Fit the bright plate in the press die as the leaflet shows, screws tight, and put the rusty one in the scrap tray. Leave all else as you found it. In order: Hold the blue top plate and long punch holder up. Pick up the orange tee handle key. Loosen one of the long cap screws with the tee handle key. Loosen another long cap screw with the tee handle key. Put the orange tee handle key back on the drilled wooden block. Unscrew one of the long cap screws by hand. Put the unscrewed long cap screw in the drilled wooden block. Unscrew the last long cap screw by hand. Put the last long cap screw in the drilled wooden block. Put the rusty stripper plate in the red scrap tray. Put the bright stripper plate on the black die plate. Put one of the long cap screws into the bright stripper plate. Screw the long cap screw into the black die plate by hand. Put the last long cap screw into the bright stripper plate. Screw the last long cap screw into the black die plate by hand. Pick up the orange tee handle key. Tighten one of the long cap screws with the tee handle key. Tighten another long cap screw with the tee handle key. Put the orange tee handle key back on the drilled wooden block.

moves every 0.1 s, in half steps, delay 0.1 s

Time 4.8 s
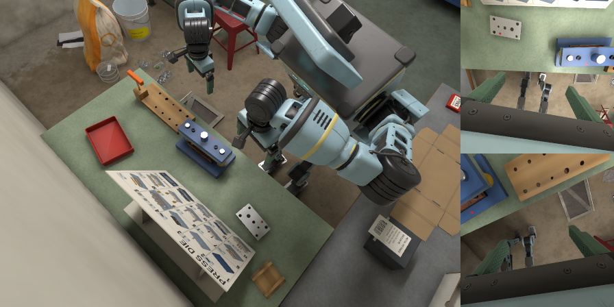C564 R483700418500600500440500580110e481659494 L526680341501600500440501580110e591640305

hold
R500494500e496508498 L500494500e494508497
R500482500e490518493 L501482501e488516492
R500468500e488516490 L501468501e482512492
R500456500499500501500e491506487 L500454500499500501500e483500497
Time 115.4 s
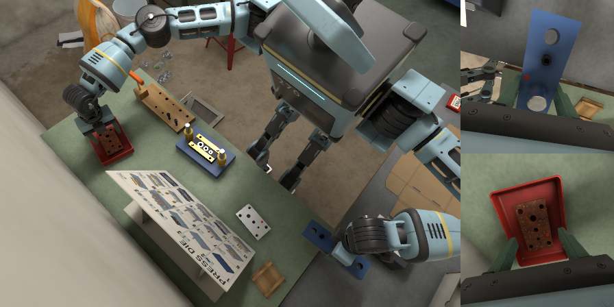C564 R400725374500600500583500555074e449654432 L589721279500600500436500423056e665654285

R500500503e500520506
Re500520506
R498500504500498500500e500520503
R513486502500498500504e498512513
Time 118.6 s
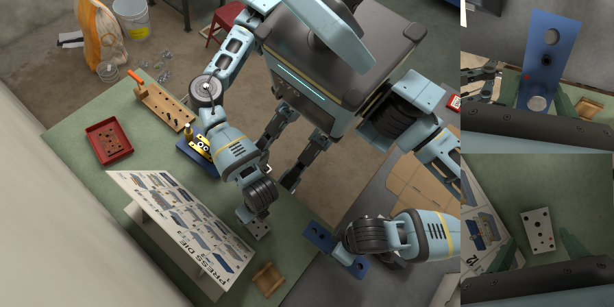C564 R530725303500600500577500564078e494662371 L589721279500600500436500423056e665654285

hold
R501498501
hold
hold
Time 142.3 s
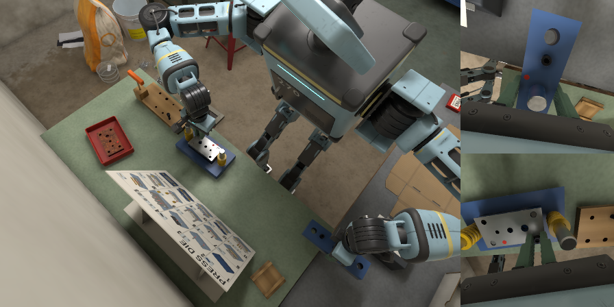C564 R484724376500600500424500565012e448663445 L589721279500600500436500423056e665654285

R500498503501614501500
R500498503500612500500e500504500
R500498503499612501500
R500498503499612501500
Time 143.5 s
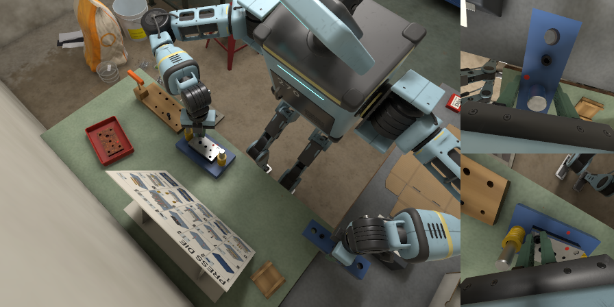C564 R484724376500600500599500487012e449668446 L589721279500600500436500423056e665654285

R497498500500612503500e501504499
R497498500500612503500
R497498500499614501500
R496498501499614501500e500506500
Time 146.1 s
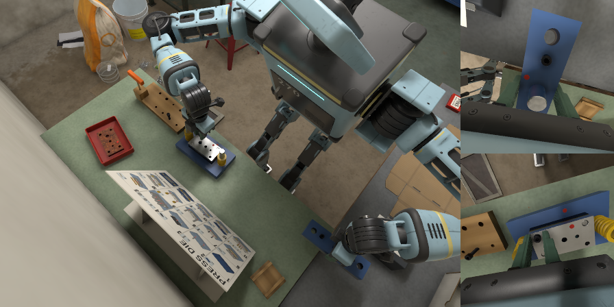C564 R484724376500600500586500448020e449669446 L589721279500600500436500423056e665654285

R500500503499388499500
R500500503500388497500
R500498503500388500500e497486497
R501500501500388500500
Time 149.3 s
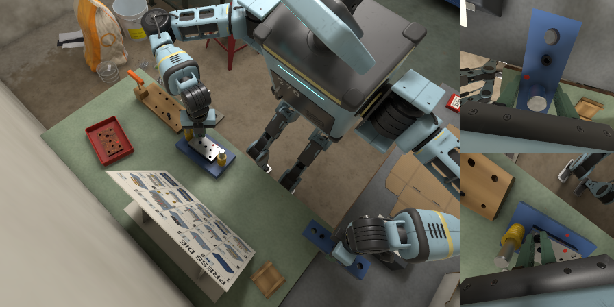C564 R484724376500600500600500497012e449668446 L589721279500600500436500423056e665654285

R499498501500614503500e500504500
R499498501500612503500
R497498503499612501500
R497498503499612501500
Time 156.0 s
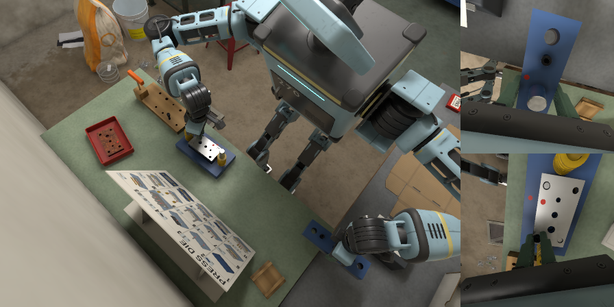C564 R484724376500600501461501408012e450674446 L589721279500600500436500423056e665654285

R497498503499530501500
hold
hold
R497498503500500500510
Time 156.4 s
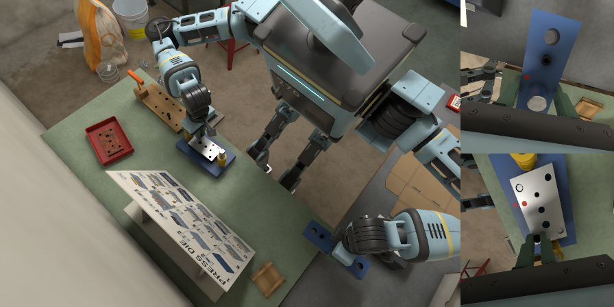C564 R484724376500600500432500427012e450676446 L589721279500600500436500423056e665654285

R497498503500500500508
hold
hold
hold
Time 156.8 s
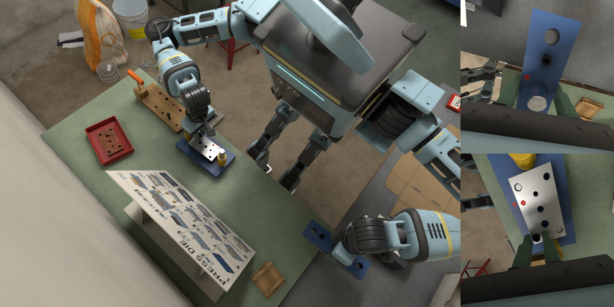C564 R484724376500600500431500427020e450675446 L589721279500600500436500423056e665654285

R500500503
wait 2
R500488503e499486499
R500474503500496500504
R498460504500482500500
R497452506500464500500
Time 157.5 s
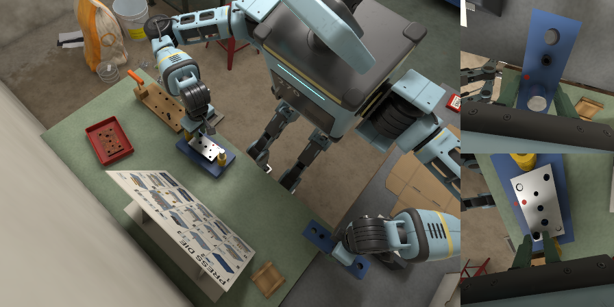C564 R483721376500600500432500426024e450673446 L589721279500600500436500423056e665654285

R491442508500440500500
R485440514500420500500
R474448522499410499500
R466466528499406499500
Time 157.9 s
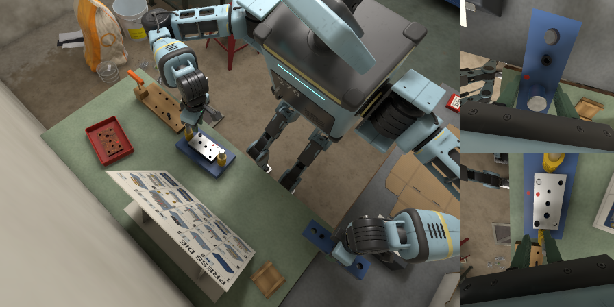C564 R481708377500600500478500402024e449666449 L589721279500600500436500423056e665654285

R458484534500406500500
R455500537500408500500
R453512538500410500500e506492554
R453522538500408500500e508492555
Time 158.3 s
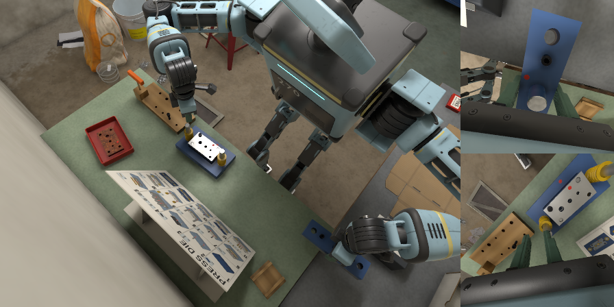C564 R472705384500600500547500412024e450664460 L589721279500600500436500423056e665654285

R453528538500408500500
R455532537500408500500
R458534534500408500500
R461534534500410500500
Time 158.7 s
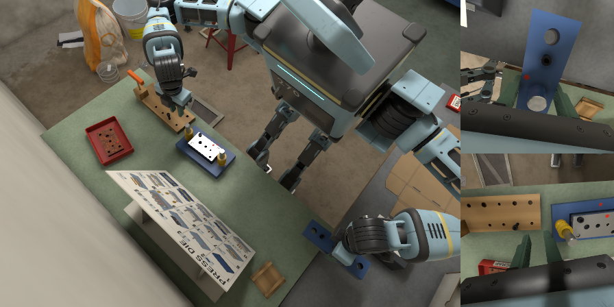C564 R462711391500600500589500455024e451664468 L589721279500600500436500423056e665654285

R463530531499410499500
R469524526499412499500
R477516519500428500500
R485510514500452500500
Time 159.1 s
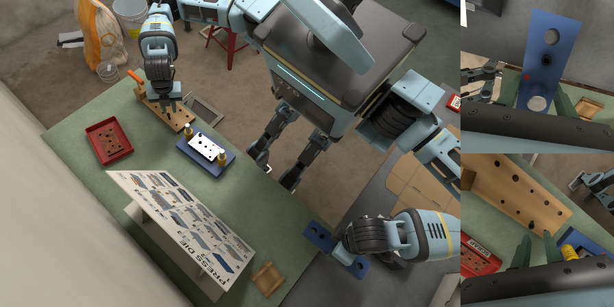C564 R454718397500600500598500520024e454665475 L589721279500600500436500423056e665654285

R493504507500474500500
R497502506
hold
hold
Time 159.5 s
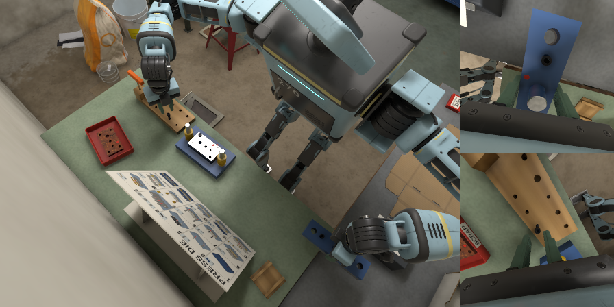C564 R452719399500600500590500543024e455665477 L589721279500600500436500423056e665654285

hold
R500508503
R500518503
R501528501e500500500
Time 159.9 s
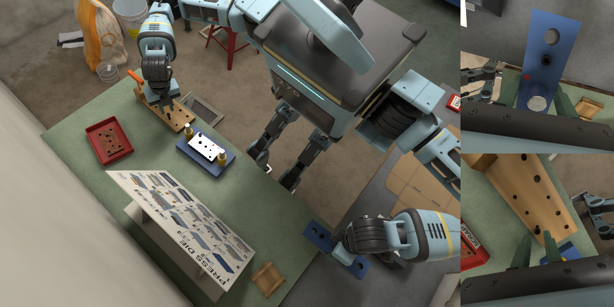C564 R452721399500600500590500543024e455665477 L589721279500600500436500423056e665654285

R501534501
R500528503
R501522504
R500510503
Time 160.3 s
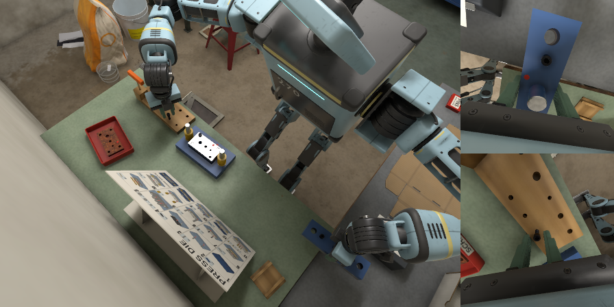C564 R452727399500600500590500543024e455666477 L589721279500600500436500423056e665654285

hold
R500500503
R500500503500500500485
hold
hold
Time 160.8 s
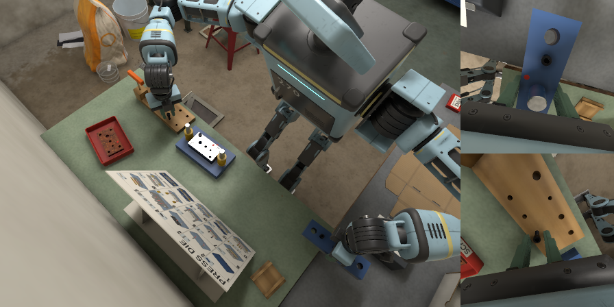C564 R452728399500600500590500543013e455666476 L589721279500600500436500423056e665654285

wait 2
R500500503500500500497
R500500503500500500497
R500500503500500500497
R500500503500500500497
R500500503499500501497
R500500503499500501497
R500500503500500500505
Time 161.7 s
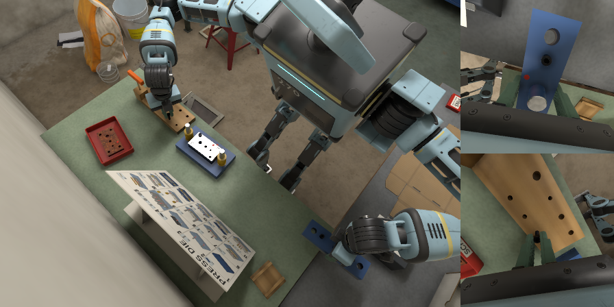C564 R452728399500600500590500543012e455666476 L589721279500600500436500423056e665654285

R500492503500492500500
R500478503499478499500
R501454501499458499500
R501428499500432500500
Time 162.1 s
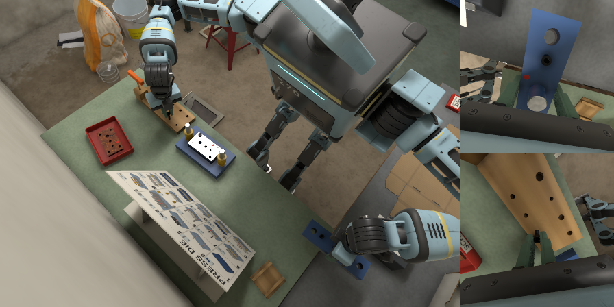C564 R452724399500600500585500553012e455665477 L589721279500600500436500423056e665654285

R509410492500412500500
R521406481500404497500
R535416465501402499500e481478453
R549428447500400500500
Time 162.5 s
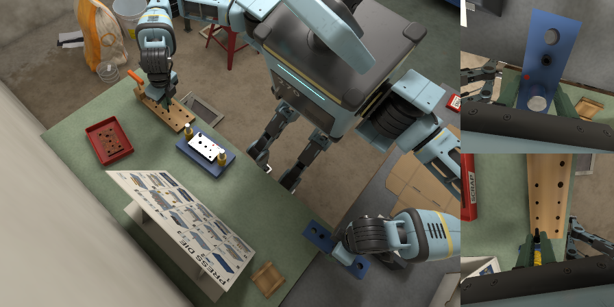C564 R456705395500600500533500594012e452660471 L589721279500600500436500423056e665654285

R559448437500402500500
R566468430501400499500
R569486428500400497500e488496399
R572498422499400499500e494480402
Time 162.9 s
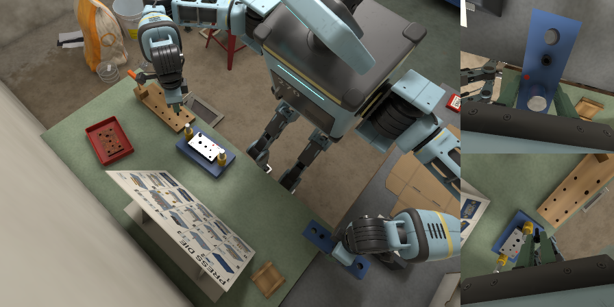C564 R467695383500600500468499595012e449659456 L589721279500600500436500423056e665654285

R571508423499402499500e501484401
R569520428499402499500e508504403
R565532432499404499500e513518409
R557542438499408499500e519524417
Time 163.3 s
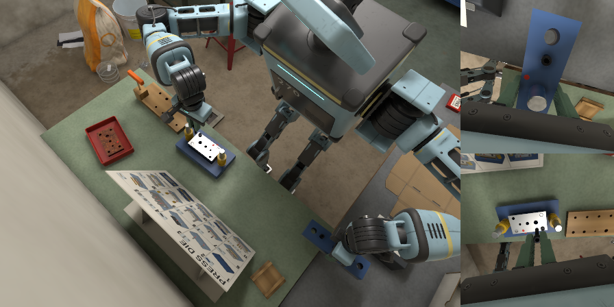C564 R483697365500600501411500545012e449657433 L589721279500600500436500423056e665654285

R546544455499422499500e516524441
R525538477497446500500
R509524492497470500500
R501510501500488500500
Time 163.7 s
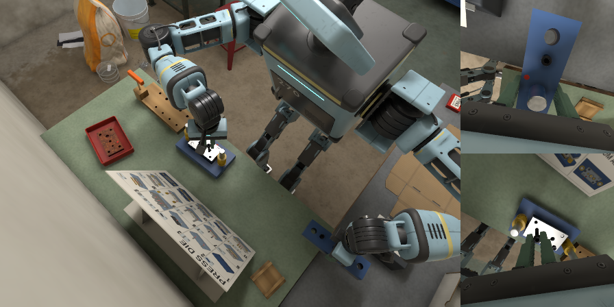C564 R493706355500600500401500490012e452662420 L589721279500600500436500423056e665654285

hold
hold
R500512503
R501524504
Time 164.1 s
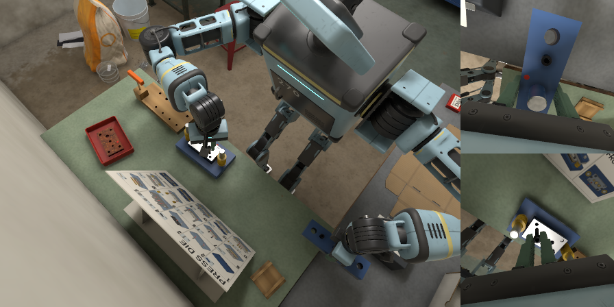C564 R493708354500600501401500484012e452663420 L589721279500600500436500423056e665654285

R501530504
R500530503
R498524504
R500514503
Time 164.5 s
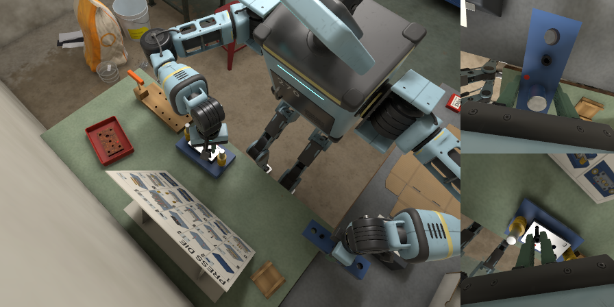C564 R494714354500600501401500484012e452666420 L589721279500600500436500423056e665654285

R500506503
hold
hold
hold
R500504503499496501500
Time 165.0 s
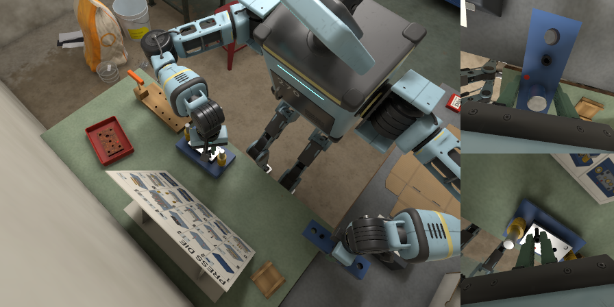C564 R493716354500600501401500484012e452667420 L589721279500600500436500423056e665654285

R500508503499490501500
R501518504500482500500
R501526504499476499500
R500524503499476499500
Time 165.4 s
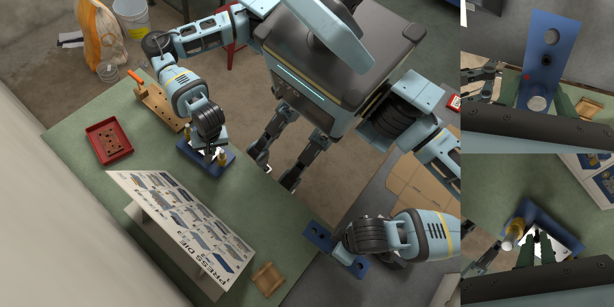C564 R494720355500600500404500472012e453669421 L589721279500600500436500423056e665654285

R500520503500480500500
R501516501500486500500
R501512501
hold
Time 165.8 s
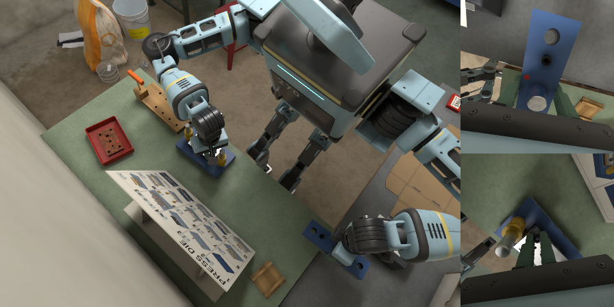C564 R494724355500600500408500462012e453670421 L589721279500600500436500423056e665654285

hold
R500502503500548500500
R500502503500598500500
R500502503500616500500
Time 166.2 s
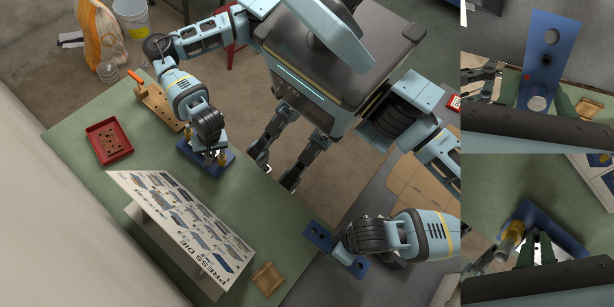C564 R494724355500600500400500497012e453672421 L589721279500600500436500423056e665654285

R500502503500618500500
R500502503500618503500
R500502503500618503500
R500500503500618500500
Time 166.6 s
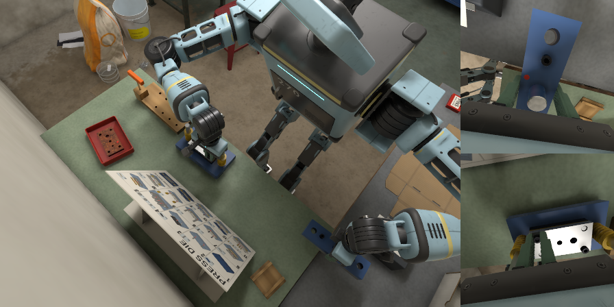C564 R494724355500600500435500576012e454675421 L589721279500600500436500423056e665654285

R500500503500616500500
R500500503499618501500e504510502
R500500503499618501500
R500500503500618500500
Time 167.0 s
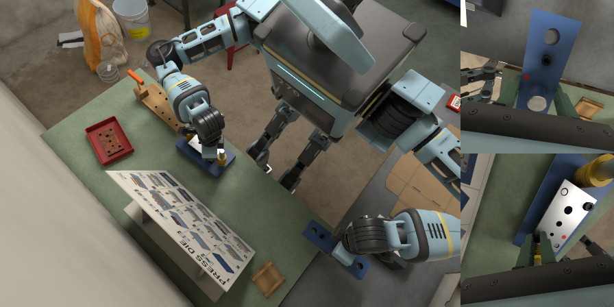C564 R494724354500600500518500598012e455678422 L589721279500600500436500423056e665654285

R500500503500616500500
R500500503499616501500
R500500503500614503500
R500500503500616500500
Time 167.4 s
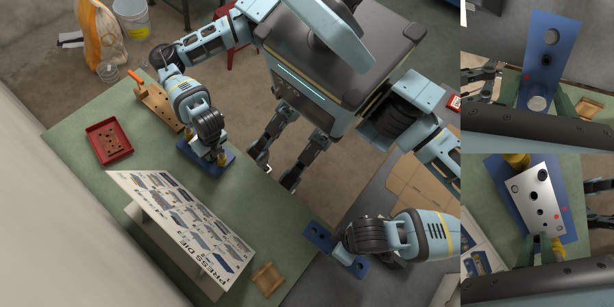C564 R494724354500600500581500558012e456681422 L589721279500600500436500423056e665654285

R500500503500618500500
R498500504499616501500
R498500504500616503500
R500500503501616501500
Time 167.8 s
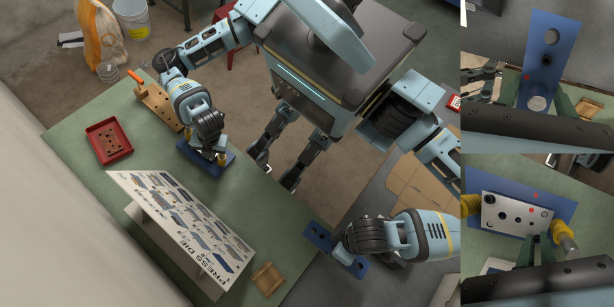C564 R494724354500600500593500463012e458687422 L589721279500600500436500423056e665654285

R500500503500616500500
R500500503499616501500
R500500503500616503500
R500500503501616501500
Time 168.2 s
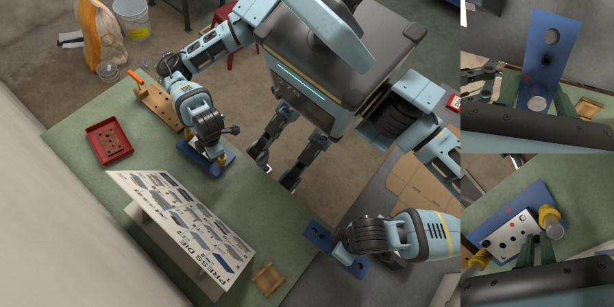C564 R494724354500600500540500408012e461692422 L589721279500600500436500423056e665654285

R500500503500616500500
R500500503499616501500
R500500503499608501500e510518499
R500500503500568500500
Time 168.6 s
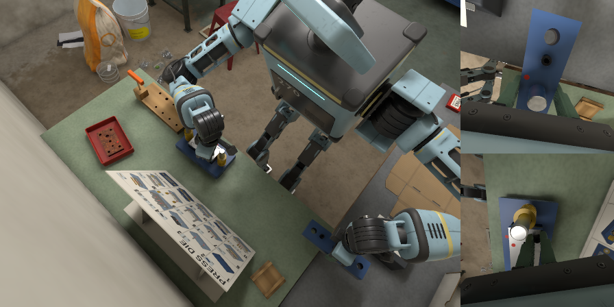C564 R494724354500600500447500415012e465699421 L589721279500600500436500423056e665654285

R500500503500524500500
hold
hold
R500500503500448500510e464442506
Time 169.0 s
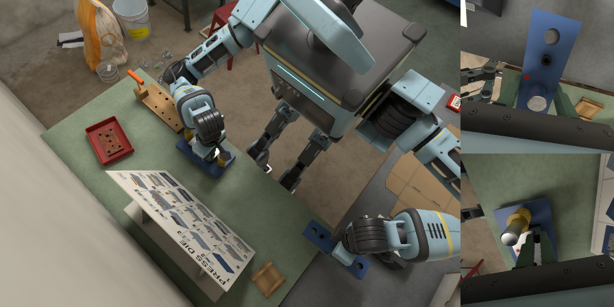C564 R494724354500600500439500421012e465699421 L589721279500600500436500423056e665654285

R501500501500398500508e437388509
R500498503499386499500e447382505
R498498504500382497500
R498498504500382497500e487464501
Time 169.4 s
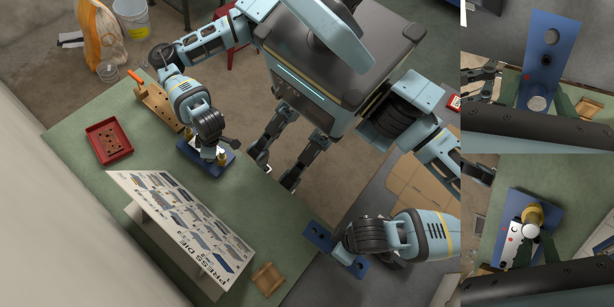C564 R494724354500600500516500401020e455678422 L589721279500600500436500423056e665654285

R500498503499382499500
R499498501499382499500
R500498503500384500500
R500500503500384500500
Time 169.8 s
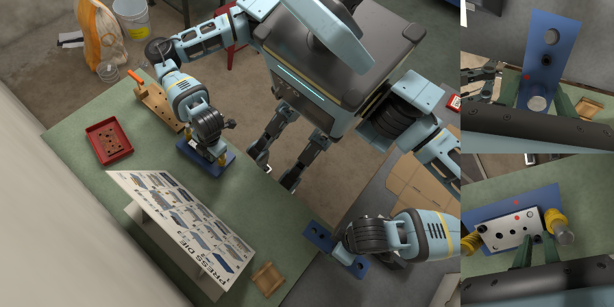C564 R494724354500600500581500442020e454675422 L589721279500600500436500423056e665654285

R500498503499382499500
R500498503499382499500e497480500
R500500503500382500500
R500500503500382500500
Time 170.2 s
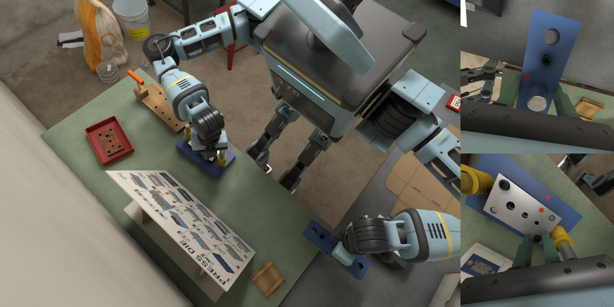C564 R494724355500600500593500538020e453671421 L589721279500600500436500423056e665654285

R501500501500382497500
R500498503499386499500
R500498503500386500500
R500498503500386500500
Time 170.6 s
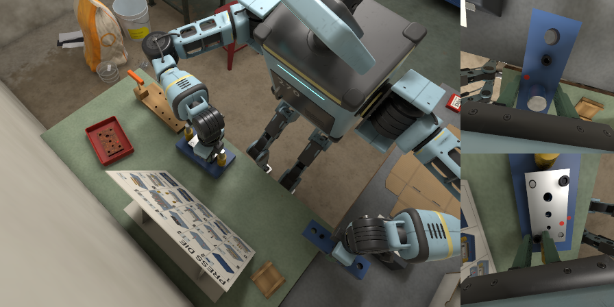C564 R494724355500600500529500596020e453669421 L589721279500600500436500423056e665654285

R500498503499388499500e497484500
R500500503500388500500
R500500503500388500500
R501498501501388499500
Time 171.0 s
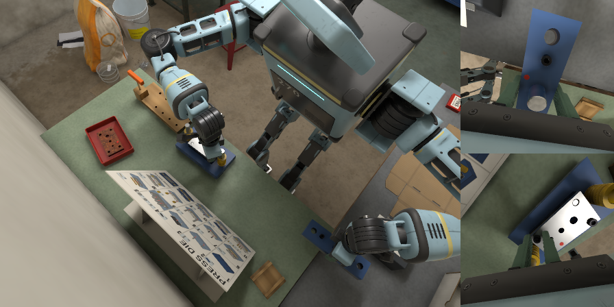C564 R494724355500600500447500585020e452666421 L589721279500600500436500423056e665654285

R500500503501388499500
R500500503499388499500
R499498501499390499500e499486501
R500498503500438500489
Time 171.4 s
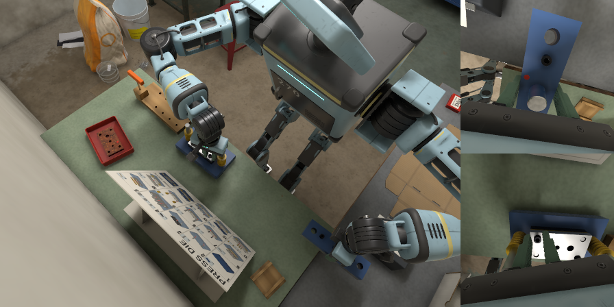C564 R494724355500600500401500516020e452664421 L589721279500600500436500423056e665654285

R500500503500528500500
R500502503500592500500
R500500503500614500500
R500500503499614501500
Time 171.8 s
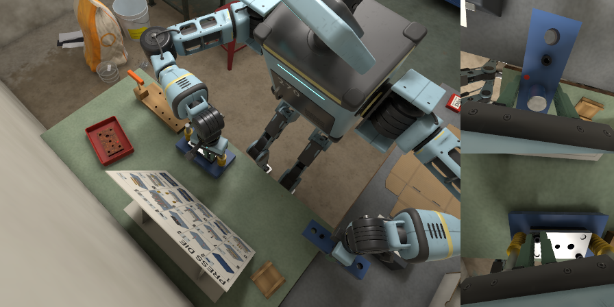C564 R494724354500600500420500561012e452665421 L589721279500600500436500423056e665654285

R500500503499612501497e500506500
R500500503500614500497
R500500503500614500497
R500500503500612500505
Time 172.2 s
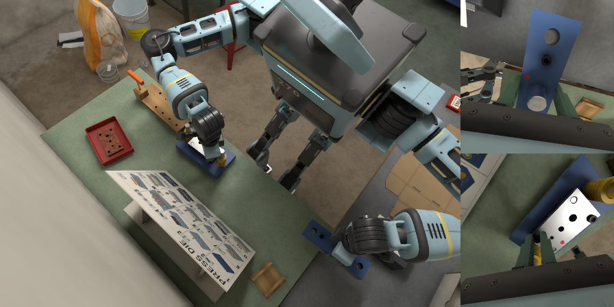C564 R494724355500600500483500599012e452667421 L589721279500600500436500423056e665654285

R500500503500612500500
R500500503501612501500e501506499
R500500503501612501500
R500500503499612501500
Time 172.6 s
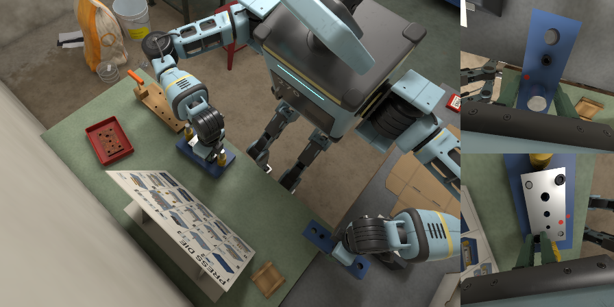C564 R494724355500600501563499578012e453669421 L589721279500600500436500423056e665654285

R500500503499614501500
R500500503500612500500
R500500503501614501500
R500500503500616503500e503508497
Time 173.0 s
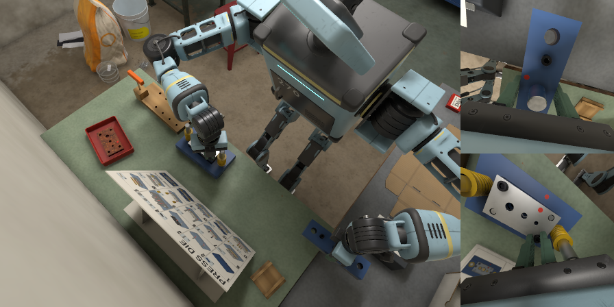C564 R494724355501600500600499502012e453672422 L589721279500600500436500423056e665654285

R500500503499618501500
R500500503499618501500
R500500503500618500500
R500500503500618500500
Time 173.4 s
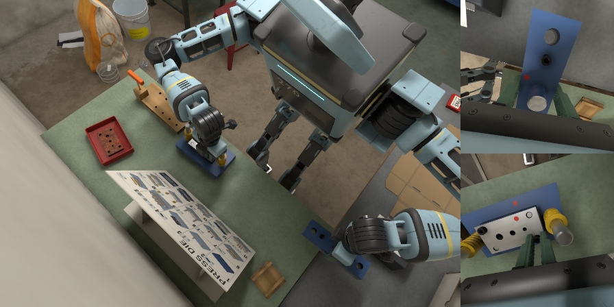C564 R494724355500600500564500423012e454675422 L589721279500600500436500423056e665654285

R500500503501618501500
R500500503501620501500e504512499
R500500503500618500500
R500500503499614501500
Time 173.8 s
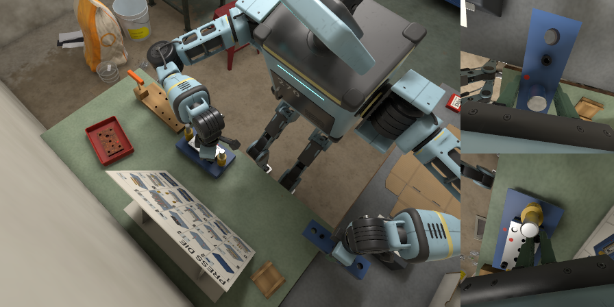C564 R494724354500600500480500402012e455679422 L589721279500600500436500423056e665654285

R498500504501576501500
R498498504500530500500
hold
hold
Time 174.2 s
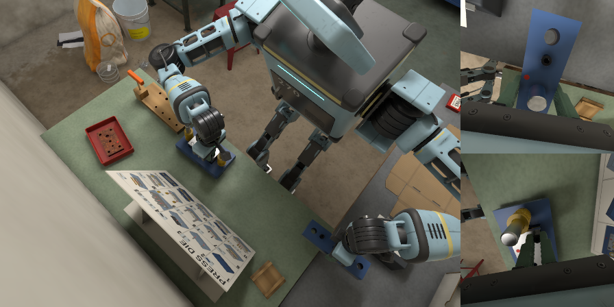C564 R494724354500600500438500421012e456682422 L589721279500600500436500423056e665654285

R500498503500450500510
R500498503500400500508
R500498503500384500500
R500500503500382500500e493476498
